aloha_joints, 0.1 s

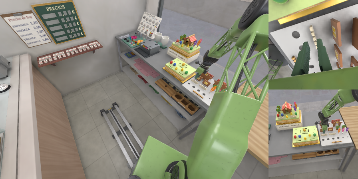R joints -1 48 97 0 35 -60, 905 18 60, 0 0 -100, 87 -49 0, 19. Torso joints 664. Camera 7 230 760, 54 29 -79, 47 -88 0
[-0.021, 0.838, 1.697, 0.004, 0.604, -1.043, 0.18, 0.664]

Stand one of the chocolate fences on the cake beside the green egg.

[-0.013, 0.853, 1.703, 0.005, 0.583, -1.087, 0.18, 0.664]
